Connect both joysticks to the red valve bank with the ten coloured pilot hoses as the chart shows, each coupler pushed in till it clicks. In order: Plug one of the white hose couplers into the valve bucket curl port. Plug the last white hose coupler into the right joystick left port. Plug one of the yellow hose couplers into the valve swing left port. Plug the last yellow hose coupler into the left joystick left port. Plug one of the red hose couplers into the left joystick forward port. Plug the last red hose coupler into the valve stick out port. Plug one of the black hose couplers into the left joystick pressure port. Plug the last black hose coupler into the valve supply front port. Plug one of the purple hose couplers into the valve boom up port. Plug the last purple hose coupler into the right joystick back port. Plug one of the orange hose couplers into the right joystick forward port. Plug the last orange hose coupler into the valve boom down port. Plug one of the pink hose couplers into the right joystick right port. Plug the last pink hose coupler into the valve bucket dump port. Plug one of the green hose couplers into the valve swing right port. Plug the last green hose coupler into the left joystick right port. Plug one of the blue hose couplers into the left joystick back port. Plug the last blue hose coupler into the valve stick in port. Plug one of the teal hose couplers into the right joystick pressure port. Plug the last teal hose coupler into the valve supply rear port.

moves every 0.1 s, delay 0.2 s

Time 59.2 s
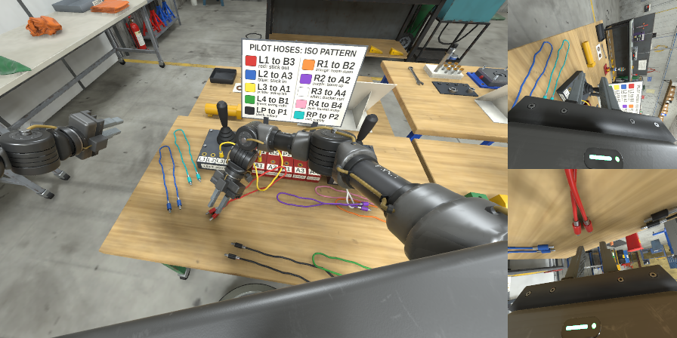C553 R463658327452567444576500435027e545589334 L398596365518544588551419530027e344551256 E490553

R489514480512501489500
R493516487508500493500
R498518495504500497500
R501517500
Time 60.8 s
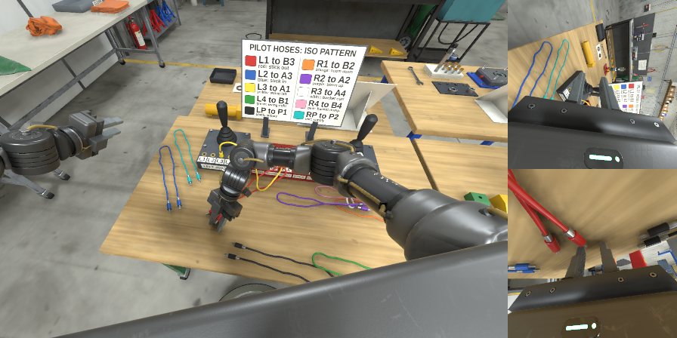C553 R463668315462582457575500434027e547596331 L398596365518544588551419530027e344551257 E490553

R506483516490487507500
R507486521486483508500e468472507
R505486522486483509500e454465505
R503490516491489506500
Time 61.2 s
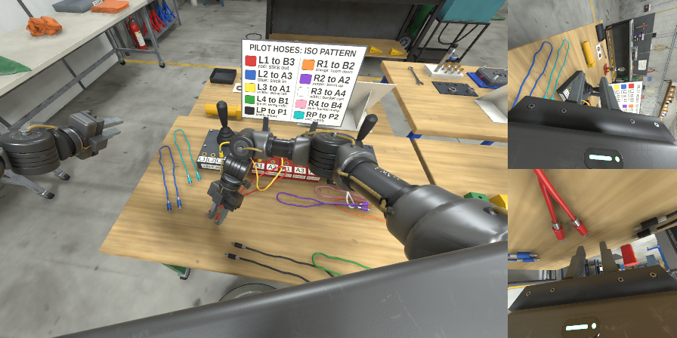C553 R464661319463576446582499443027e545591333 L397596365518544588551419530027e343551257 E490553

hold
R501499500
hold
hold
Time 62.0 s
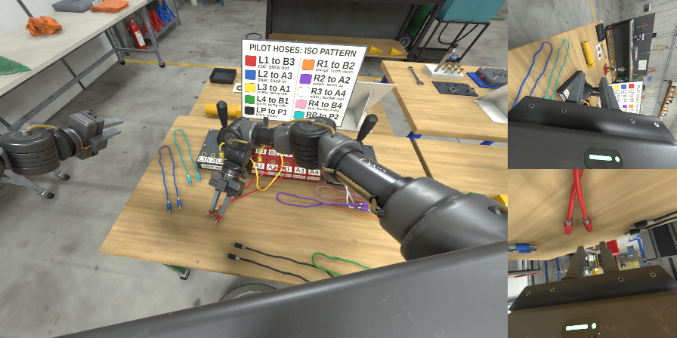C553 R466658324466567434589500454027e533582334 L398596365518544588551419530027e344551256 E490553

R503524502500504501500
R502524502
R500519500
R499513500
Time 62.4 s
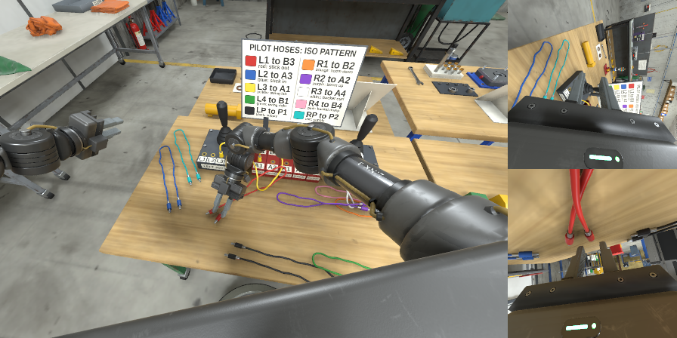C553 R466664325463566435587500451027e533585333 L398596365518544588551419530027e344551257 E490553

R500508500
hold
R500501500
hold
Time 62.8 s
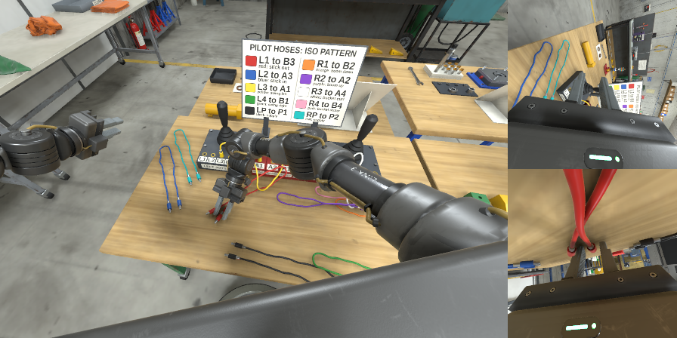C553 R467669325463567435587500450027e530587331 L398596365518544588551419530027e344551257 E490553

R500500500500500500473
hold
hold
hold
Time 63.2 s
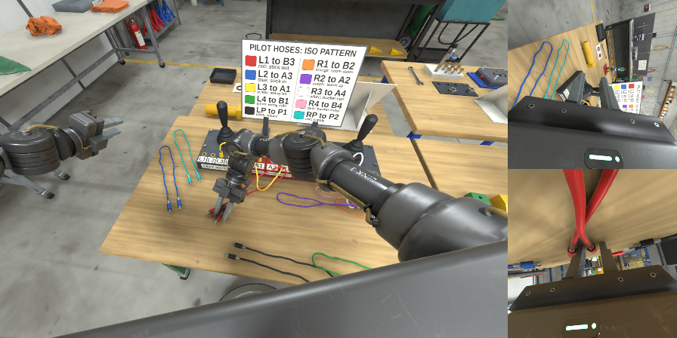C553 R466669325463566435587500450027e529587330 L398596365518544588551419530027e344551257 E490553

hold
hold
hold
hold
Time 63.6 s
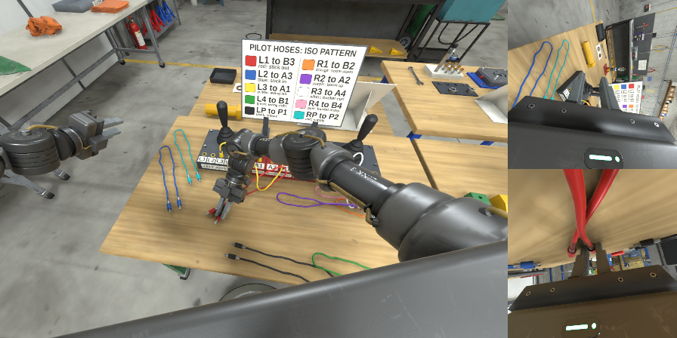C553 R466669325463567435587500450014e529587330 L398596365518544588551419530027e344551256 E490553

R500492499
R500483499
R500466500
R500452501501499500500e527477518
R497440504504497503500e530468519
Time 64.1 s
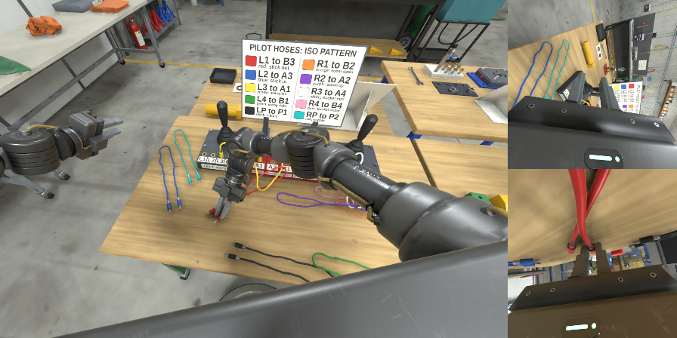C553 R466666325463567435587500450014e532586332 L398596365518544588551419530027e344551256 E490553

R494438507509494507500
R489448513516490512500
R484459520523487516500
R480474526529485519500
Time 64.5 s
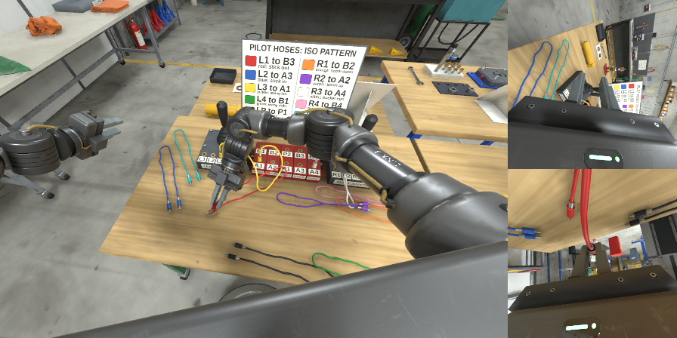C553 R465646326462569438588506454014e542576339 L398596365518544588551419530027e344551256 E490553

R478484530532484519500
R477490534535484518500
R478490537535486515500
R479491540537487513500
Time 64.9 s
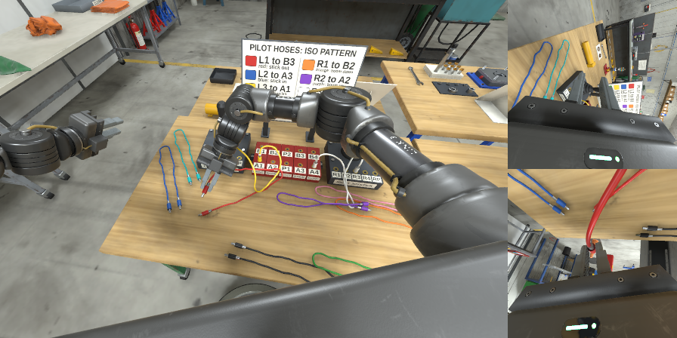C553 R458634335455578457590540480014e546566342 L398596365518544588551419530027e344551257 E490553

R480491541537488510500
R483493543537489506500
R486494545537491503500
R490496548538493499500
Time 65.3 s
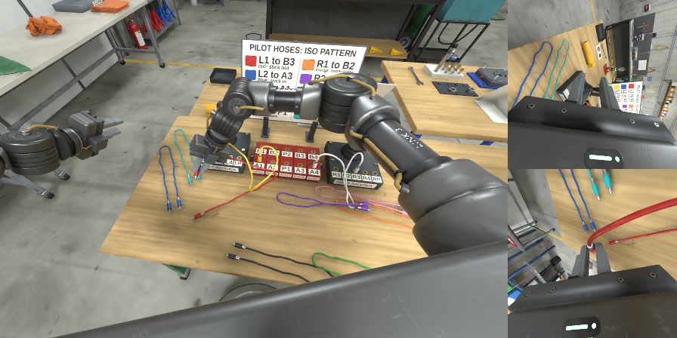C553 R450630350446583487581555520014e546560343 L398596365518544588551419530027e344551257 E490553

R494499549537495496500
R499502550535497492500
R503507549532499489500
R505517544526501487500
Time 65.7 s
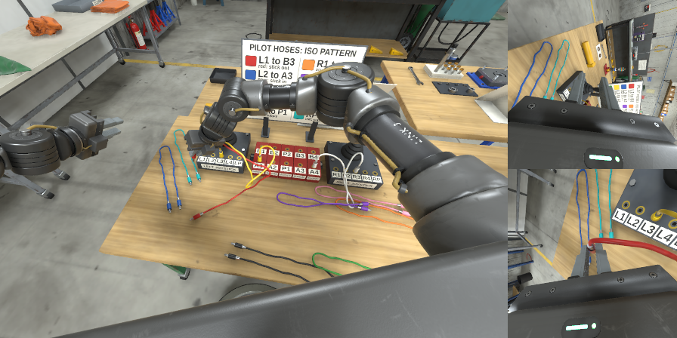C553 R445629368445581521576538552014e542556343 L398596365518544588551419530027e344551257 E490553

R504528538519501488500
R500538528511501492500
R497542520506501496500
R496536512502501498500
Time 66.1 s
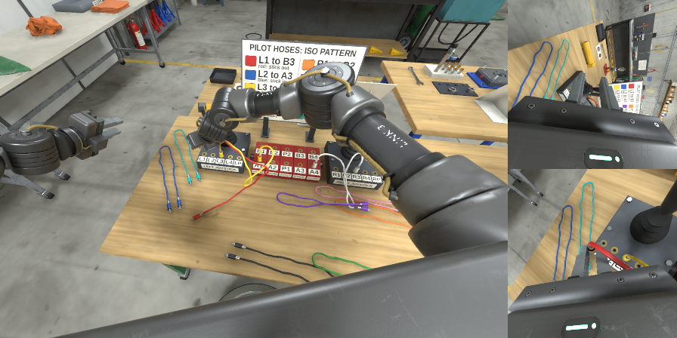C553 R446633383455576547579509561014e533557340 L398596365518544588551419530027e344551257 E490553

R497525507
R499513503
hold
hold
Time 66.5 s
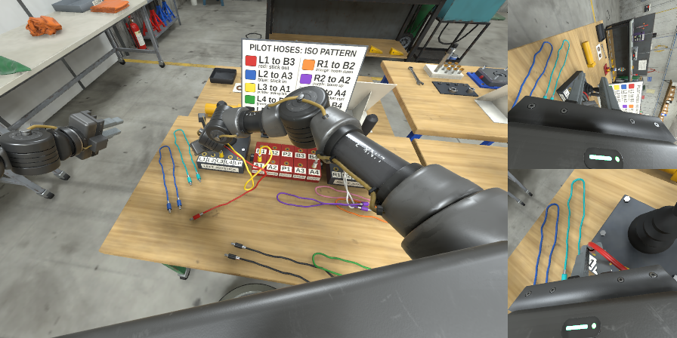C553 R444647391460575553579500561014e525566336 L398596365518544588551419530027e344551256 E490553

hold
hold
R500504501
R500508501
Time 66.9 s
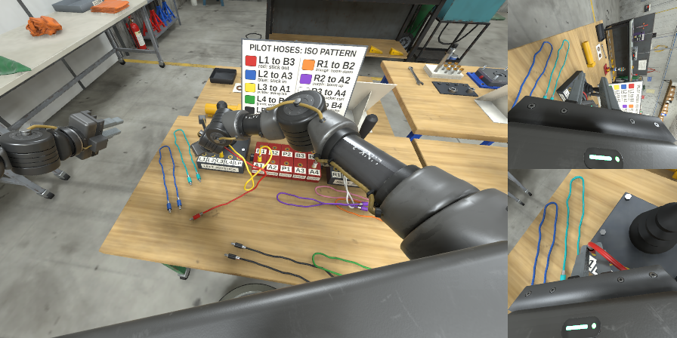C553 R444649391460575553579500561014e525568335 L398596365518544588551419530027e344551257 E490553

R500511500
R501511500
R501511500
R500512499500500499500
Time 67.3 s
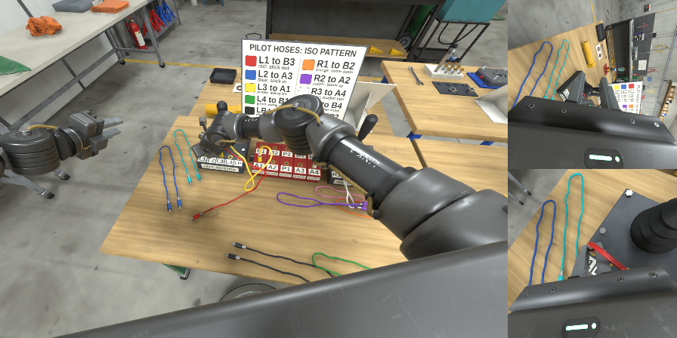C553 R444652392460575553580500561014e524569335 L398596365518544588551419530027e344551257 E490553

R500515499499500498500
R501515499498500498500
R501517499
R501519499497499498500
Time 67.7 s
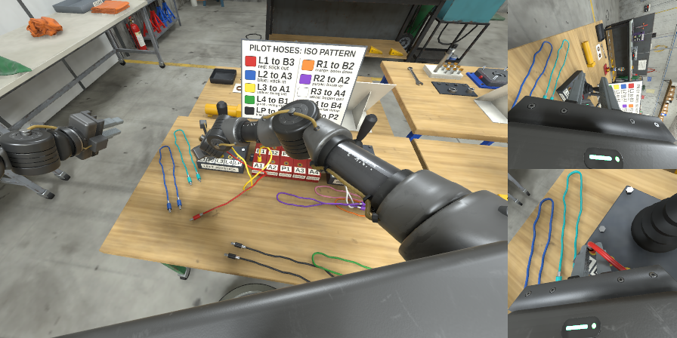C553 R444654392461575554580499560014e522572334 L397596365518544588551419529027e343551257 E490553

hold
R501511499
R501506499498500499500
R500502500499500500500
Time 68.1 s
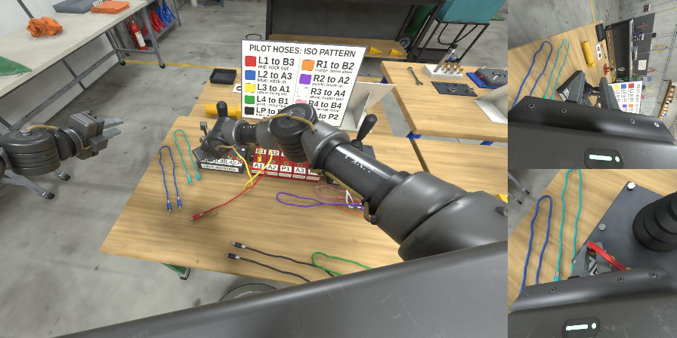C553 R444656392461575553580499561014e521573334 L397596365518544588551419529027e343551257 E490553

R500501500
hold
R500500500500500500500
hold
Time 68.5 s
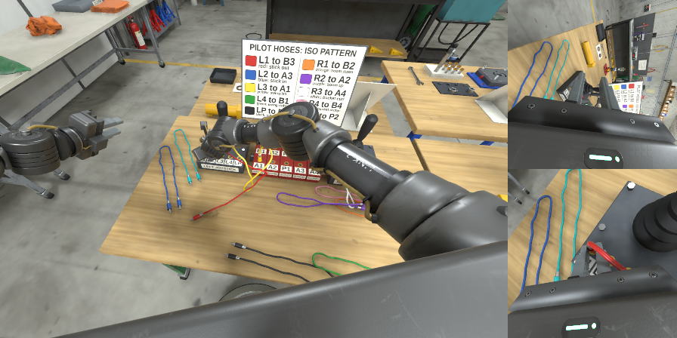C553 R444655392461575553580499561014e523573333 L398596365518544588551419530027e344551257 E490553

hold
hold
R500501500500500500510
hold
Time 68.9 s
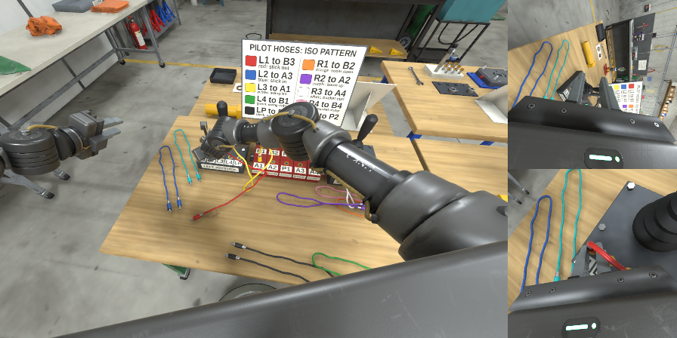C553 R444656392461575553580499560014e523573333 L398596365518544588551419530027e344551256 E490553

hold
R500500500
R502496498
R505491494
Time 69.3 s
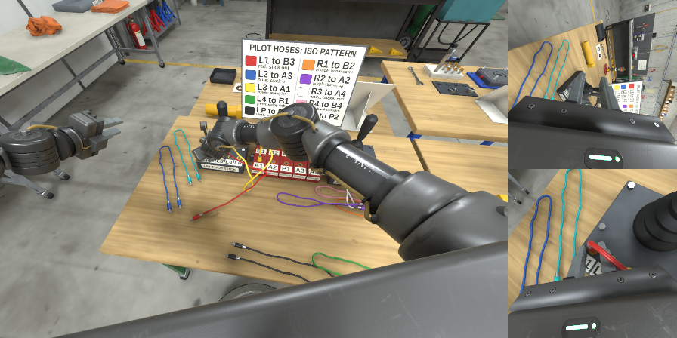C553 R444656392461575553580499560024e522573333 L398596365518544588551419530027e344551257 E490553

R510480488500500501503
R514468481
R516456479499500501500
R513449480498501501500e522460513
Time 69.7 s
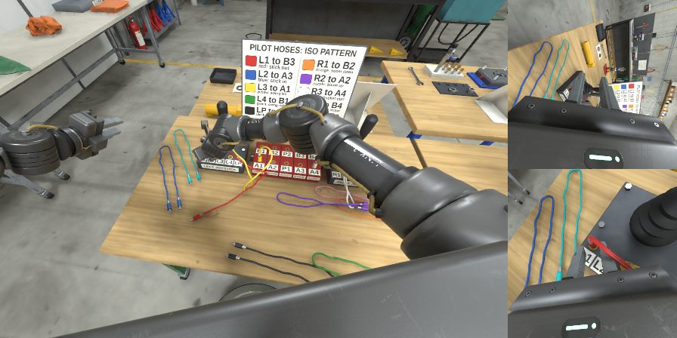C553 R447651388460575553580499560027e527570336 L398596365519544588551419530027e344551256 E490553

R507453481494503502500
R501465479489506505500
R498480473481511509500
R496491465474516512500
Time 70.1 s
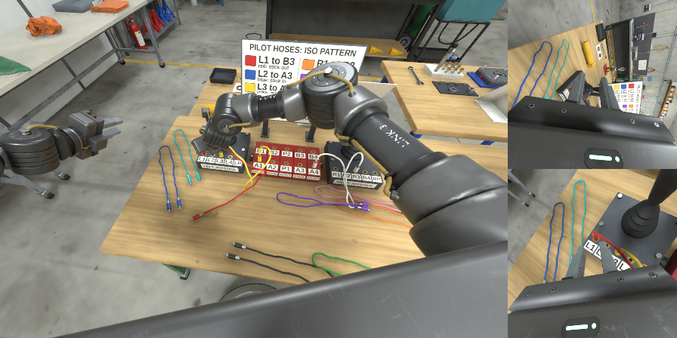C553 R451633381460576551581504558027e536556341 L398596365518544588551419530027e344551257 E490553

R495499458468520513500
R493505454465522513500
R493512453464523512500
R493518453463524511500
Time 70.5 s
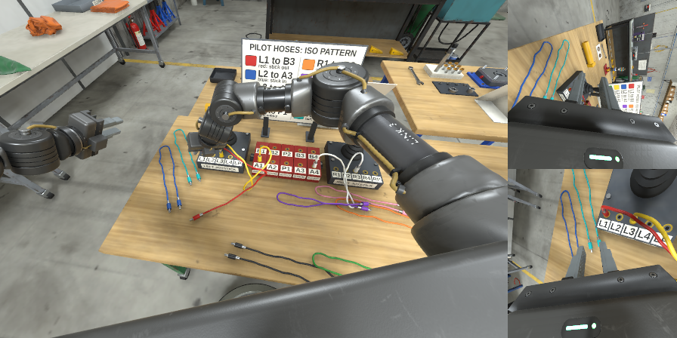C553 R449630367456584532588534533027e540556342 L398596365518544588551419530027e344551256 E490553

R494521455464523510500
R494521457464523508500
R495519459463523507500
R495515460462523505500
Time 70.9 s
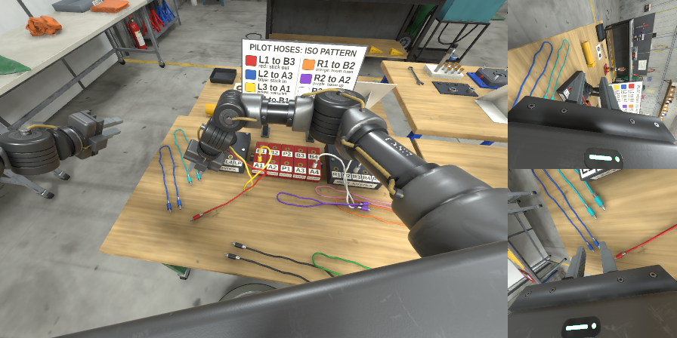C553 R447635351451587508586550490027e542568341 L398596365518544588551419530027e344551257 E490553

R497513464463522503500
R498511466462522502500
R500513471464520500500
R501516476468517499500e506527487
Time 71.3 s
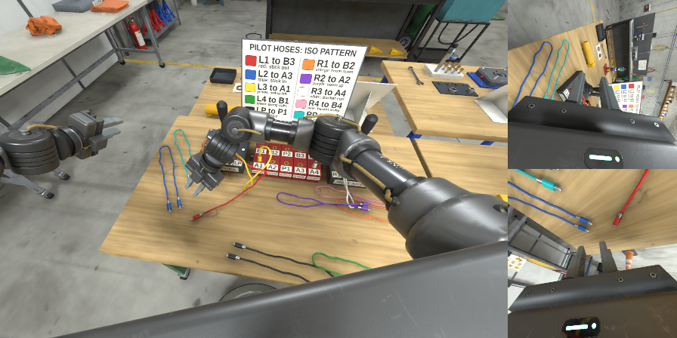C553 R445642334443579480570534437027e545582337 L398596365518544588551419530027e344551257 E490553

R501521483476513499500
R501529489485508499500
R501530494492504500500
R501524498
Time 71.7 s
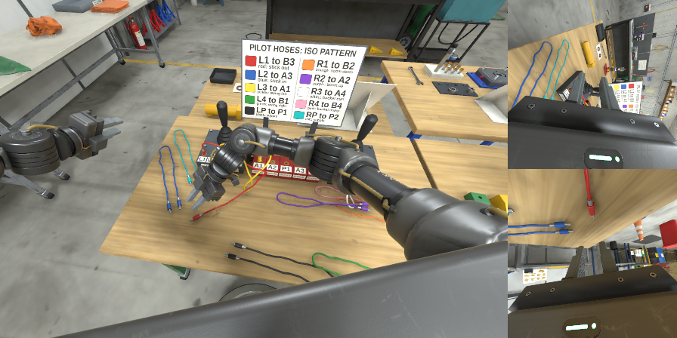C553 R445649326437569464553504415027e547594332 L398596365518544588551419530027e344551257 E490553

R501515500
hold
hold
hold
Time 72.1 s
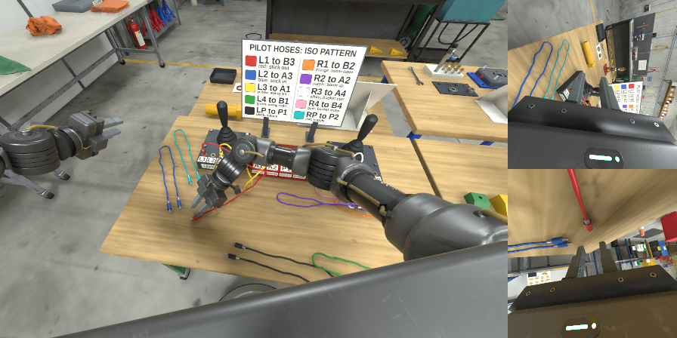C553 R446658325436567462552500414027e546599329 L398596365518544588551419530027e344551256 E490553

R501511500
R501522500
R501527499
R500523500
R500516500
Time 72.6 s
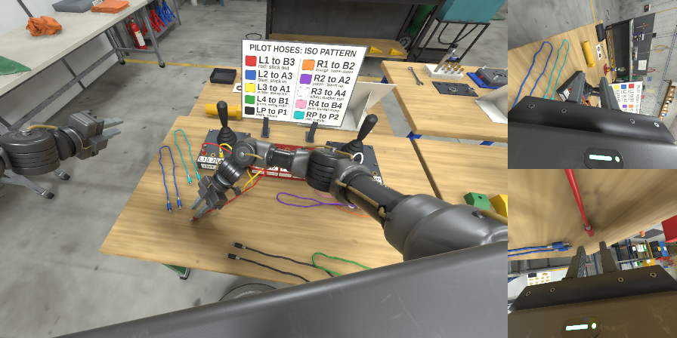C553 R446662325436567462552500414027e545601328 L398596365518544588551419530027e344551257 E490553

R501511500
hold
hold
R500501500
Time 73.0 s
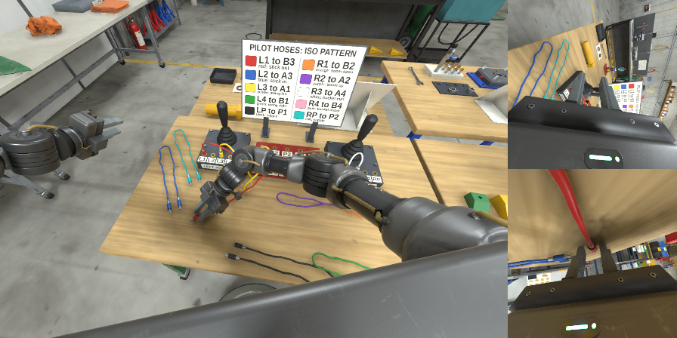C553 R446669325436567462552500414027e543603326 L398596365518544588551419530027e344551257 E490553

R500501500500500499474
hold
hold
hold
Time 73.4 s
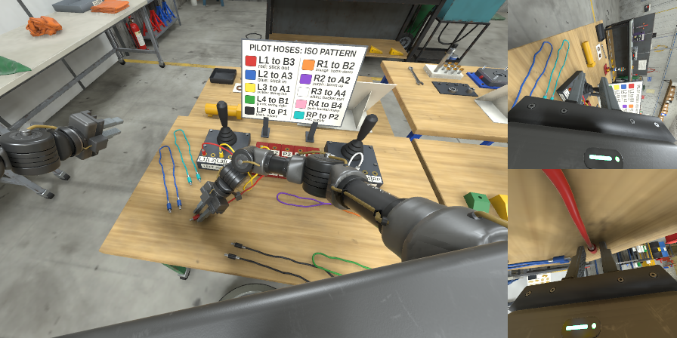C553 R446669325436567462552500414027e543603326 L398596365518544588551419530027e344551257 E490553

hold
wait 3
R500493500
R500482500
R501465502501500500500
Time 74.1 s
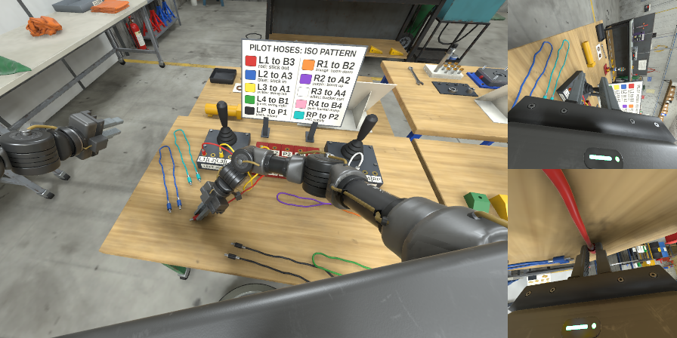C553 R446669325437567462552500414013e543603326 L398596365518544588551419530027e344551257 E490553

R503451505503500501500
R510443513510498501500
R518443523517497501500
R529452537525495499500
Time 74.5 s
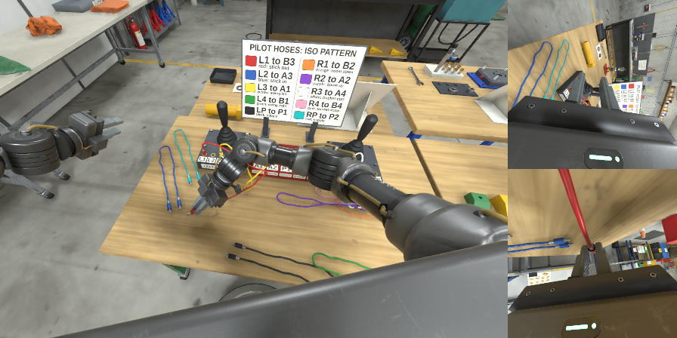C553 R447655326436568464551503414013e547599329 L398596365519544588551419530027e344551256 E490553

R538462547531493498500
R547470554534492495500
R552474554534492492500e537458515
R556478552533492489500
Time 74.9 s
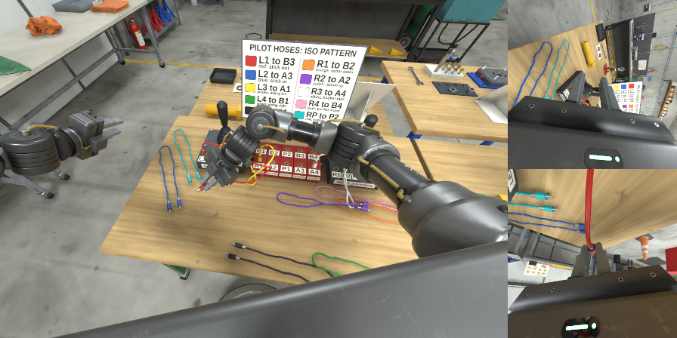C553 R459637341439578486558531424013e559587337 L398596365519544588551419530027e344551256 E490553

R559482551532492486500
R563489549530493484500
R566495546528493482500
R569500543526494480500
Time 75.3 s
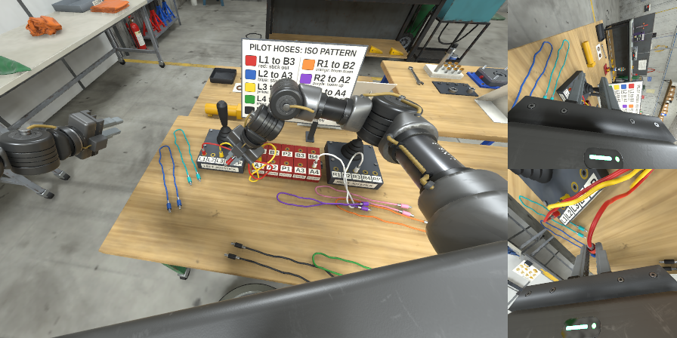C553 R480629362451586516571550450013e573572341 L398596365518544588551419530027e344551257 E490553

R572501540524494477500
R573502536522495476500
R574502532520495474500e525484495
R576503528518496473500
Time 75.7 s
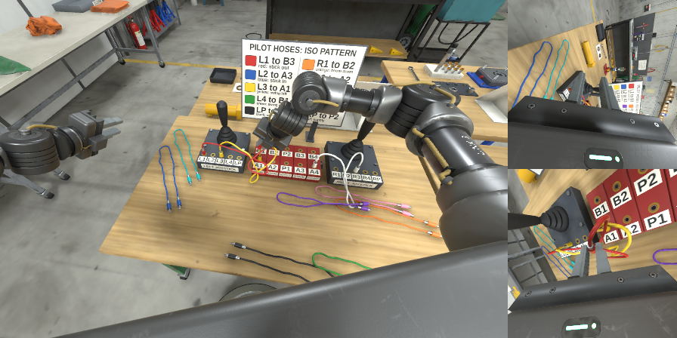C553 R507628378472586542587541473013e585564340 L398596365518544588551419530027e344551256 E490553

R574505524516497473500
R565515521512498476500
R551525520509499481500
R533536518505500488500
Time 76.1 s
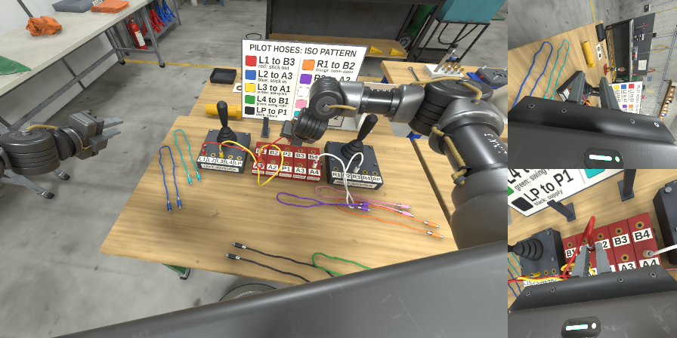C553 R536630389498579561598514485013e595560338 L398596365518544588551419530027e344551257 E490553

R518541516503500494500
R508535512
R502523508501500500500
R500511504
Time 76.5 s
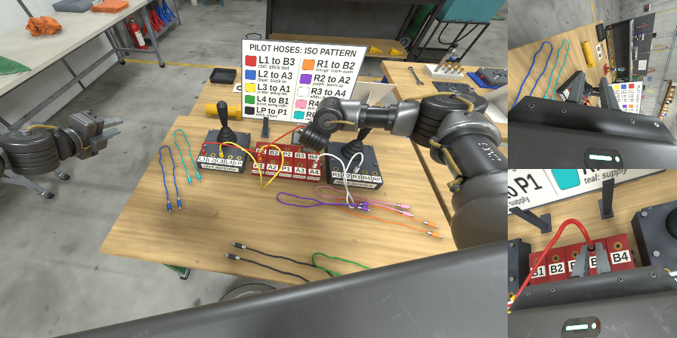C553 R548644396510575566599499486013e598566336 L398596365518544588551419530027e344551256 E490553

hold
hold
hold
R499504499500500500500
R499508499500499499500e497501501
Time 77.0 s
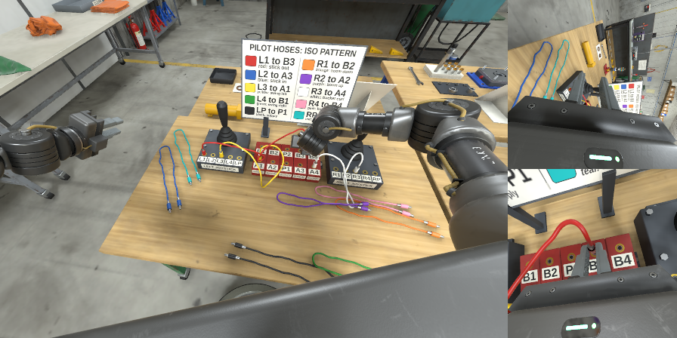C553 R548648397509574566599499486013e598570335 L398596365518544588551419530027e344551257 E490553

R499511499
R500510500
R500512499
R501512499499500500500
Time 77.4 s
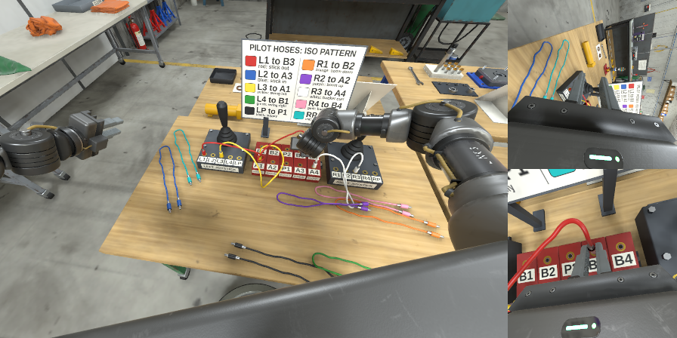C553 R548651397510574567599499487013e597570335 L398596365518544588551419530027e344551257 E490553

R501514499
R501514499497499500500
R501516498
R501517498496499500500
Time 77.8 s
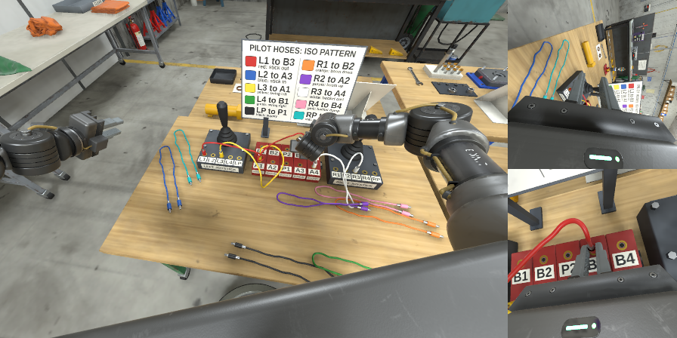C553 R548654398510574567599499487013e597572335 L398596365518544588551419529027e344551257 E490553

R501516499
R501511499
R501507499498500501500
R500503499499500500500
